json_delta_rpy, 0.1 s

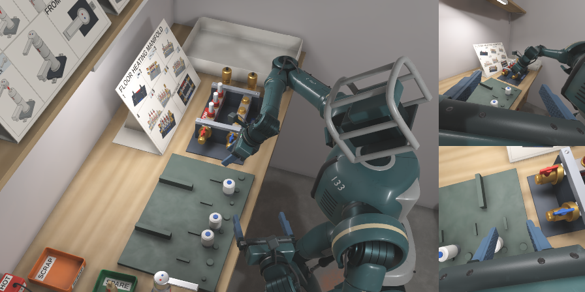R 402 -214 924, 50 -13 -85, -25 -97 1, 54. L 321 160 1113, 23 -97 -7, -97 -22 -12, 110. Base. Camera 431 953 2241, 0 -68 -74, -100 -5 4

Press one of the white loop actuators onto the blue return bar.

{"right": {"position": {"x": 3.6, "y": 21.0, "z": -1.9}, "rotation": {"roll": -0.2, "pitch": -1.3, "yaw": 6.8}}}
